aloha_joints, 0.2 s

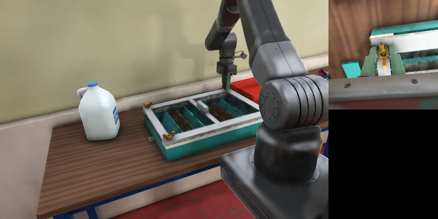R joints 12 55 71 0 54 81, 622 -187 91, 0 0 -100, -100 4 0, 19. Torso joints 448. Base. Camera -300 420 533, 86 -25 -45, -33 -94 -9
[0.209, 0.966, 1.231, -0.004, 0.943, 1.406, 0.17, 0.448, 0.000, 0.000, 0.000]

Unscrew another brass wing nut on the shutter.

[0.209, 0.967, 1.231, -0.004, 0.944, 1.406, 0.00, 0.448, 0.000, 0.000, 0.000]
